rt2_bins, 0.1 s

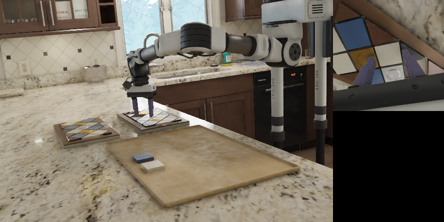R 635 -364 44, 0 0 -100, 65 -76 0, 54. Base. Camera 1201 925 348, -45 -87 -21, -88 48 -9

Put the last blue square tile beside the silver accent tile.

0 133 137 132 128 128 135 116 128 128 128
